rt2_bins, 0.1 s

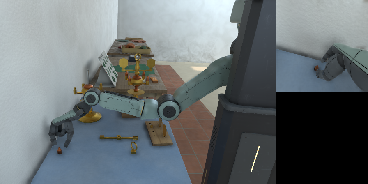R -65 772 48, -26 4 -96, 5 100 3, 20, tips 19 29 148, 20 84 150, 8 52 89, -14 48 80. Base. Camera -787 351 602, 93 10 -35, 13 -99 5

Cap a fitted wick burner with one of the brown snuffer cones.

0 126 128 122 128 128 128 224 128 128 128 128 127 128 128 128 128 128 128 128 128 128 128
